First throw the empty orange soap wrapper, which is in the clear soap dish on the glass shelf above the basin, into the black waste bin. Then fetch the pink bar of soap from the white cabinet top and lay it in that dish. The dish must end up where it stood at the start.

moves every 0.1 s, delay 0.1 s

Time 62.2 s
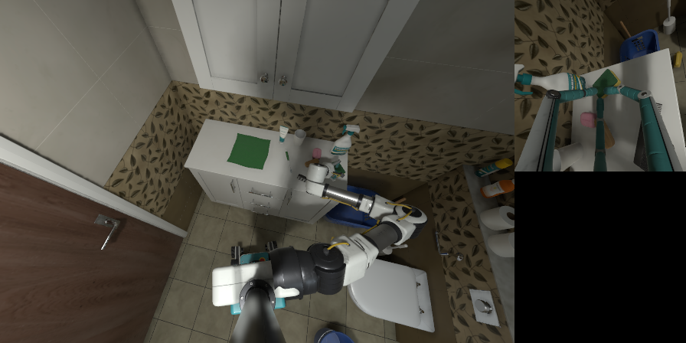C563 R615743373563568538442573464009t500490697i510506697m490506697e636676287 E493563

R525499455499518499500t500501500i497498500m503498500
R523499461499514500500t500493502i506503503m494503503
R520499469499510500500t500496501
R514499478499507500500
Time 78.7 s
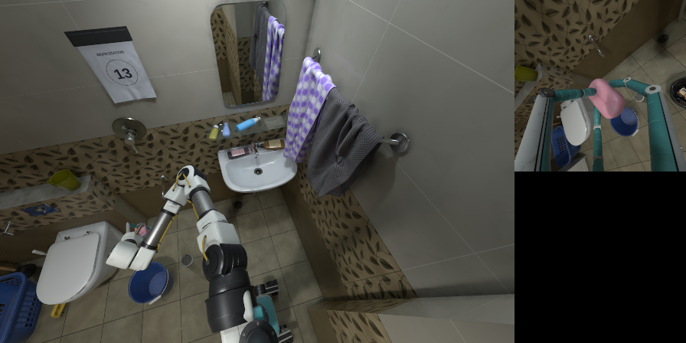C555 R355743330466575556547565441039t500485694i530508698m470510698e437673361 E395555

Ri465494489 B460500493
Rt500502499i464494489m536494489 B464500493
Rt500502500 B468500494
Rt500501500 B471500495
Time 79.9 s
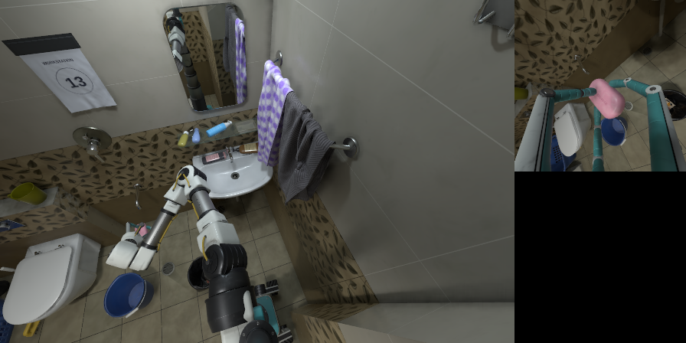C555 R355743330466575557547566441039t500485694i530509698m470510698e434673360 E395555

hold
Rt500500499i462495488
hold
Ri462496489m537495489
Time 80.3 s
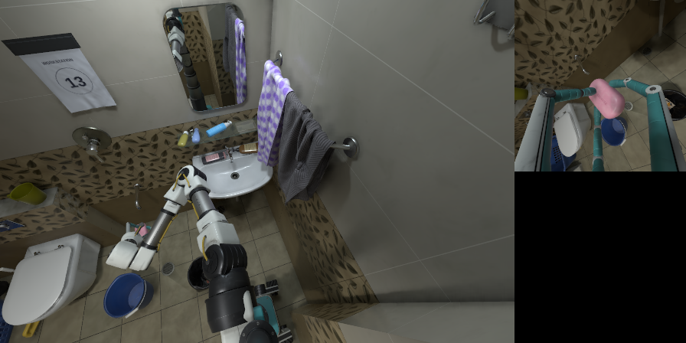C555 R355743330466575557548565441040t500484695i530509698m470510698e435673360 E395555

hold
Rt500500501i463496489
Rm536495489
hold
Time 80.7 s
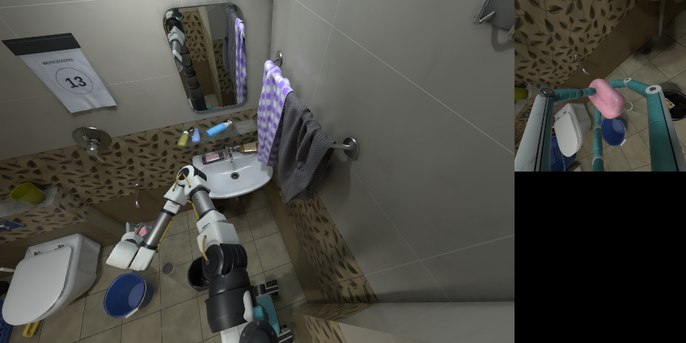C555 R355743330466575557548565441040t500484694i530509698m470510698e435673360 E395555

Rm537495489
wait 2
R509496510501503500500m537495489
R517494521501505500500i463496489
R527491534502509501500t500499500
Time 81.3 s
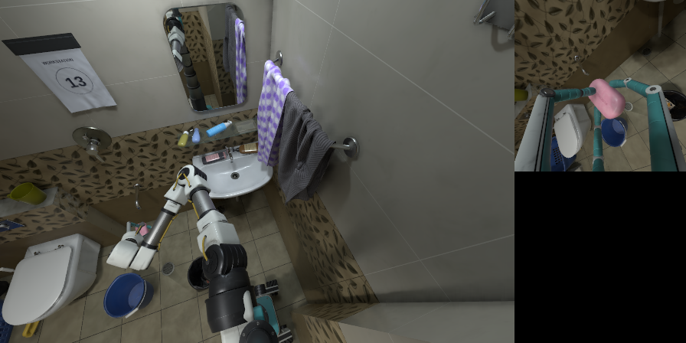C555 R358743334468575558546566440041t500484695i530509698m470511698e437671362 E395555

R534489541503512501500i463497489
R538488546504515500500
R539486549504516500500
R540485550505517500500m537496489
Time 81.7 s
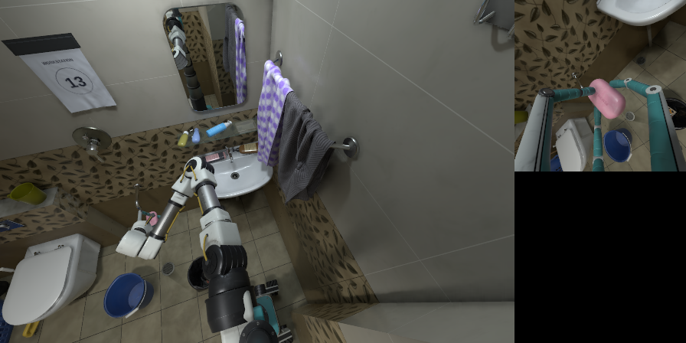C555 R368740347475573564537568437041t500483695i530510698m470511698e444665365 E395555

R541484551505518500500
R541483551505519499500
R541483551505520499500
R542483550506520499500
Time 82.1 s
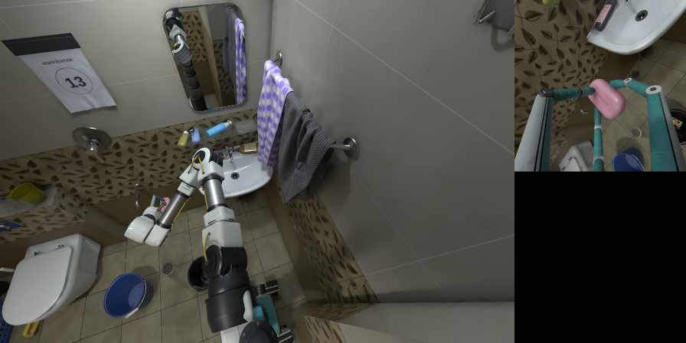C555 R384734367492569572522572434042t500483695i530510698m470511698e456653370 E395555

R542482550506520499500
R541481550506519499500e527479503
R541481551506519499500e526481502
R541481551506519499500e527482502
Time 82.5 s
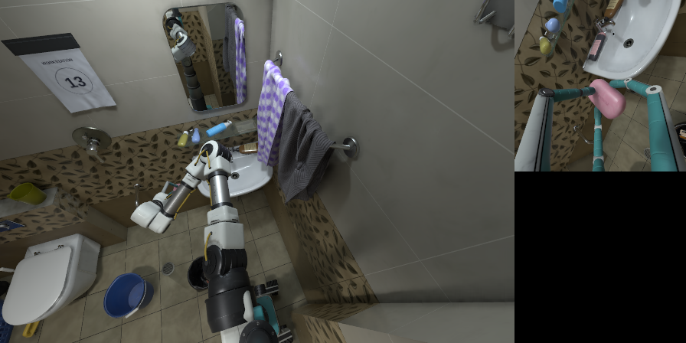C555 R397728383507564576510576436042t500483695i530510698m470511698e463647371 E395555

R541481551506519499500
R541480551506519499500
R541480551506519499500
R541479550506518499500
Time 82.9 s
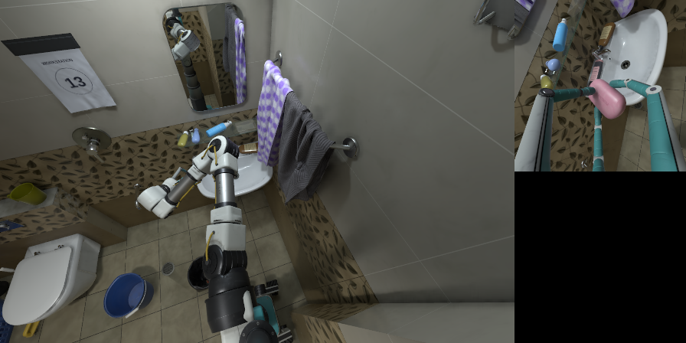C555 R414722403528558577495580441042t500483695i530510698m470512698e474639371 E395555

R541479551506518499500
R541479551506517499500
R541479551506517499500i462497489e512491498
R541478551506516499500e512493498
